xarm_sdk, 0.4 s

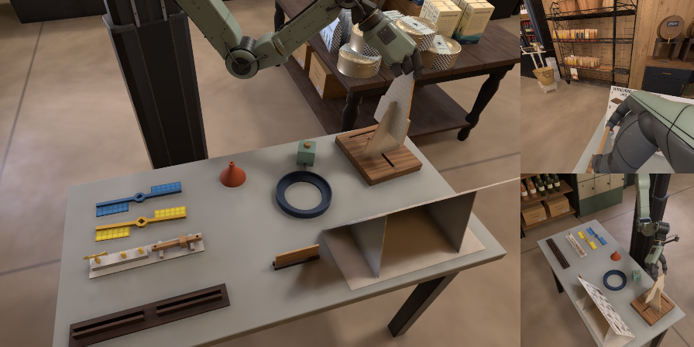R 537 522 355, 9 57 -82, 99 -16 0, 32, tips 19 20 148, 19 89 150, 8 54 76, -13 51 68. Camera 1079 -274 876, -58 35 -74, 51 86 0
arm.set_servo_cartesian([537.3, 522.5, 354.5, -180.0, -35.1, 80.6])
arm.set_gripper_position(237)
arm.move_thumb(19.4, 20.3, 148.5)
arm.move_index(19.5, 89.3, 149.6)
arm.move_middle(8.1, 53.7, 75.8)
arm.move_ring(-13.5, 51.3, 67.8)

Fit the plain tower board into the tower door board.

arm.set_servo_cartesian([537.4, 522.7, 347.3, -180.0, -35.1, 80.6])
arm.set_gripper_position(125)
arm.move_thumb(21.4, 41.7, 144.6)
arm.move_index(22.6, 69.4, 145.7)
arm.move_middle(8.0, 53.2, 76.5)
arm.move_ring(-13.4, 50.5, 68.2)
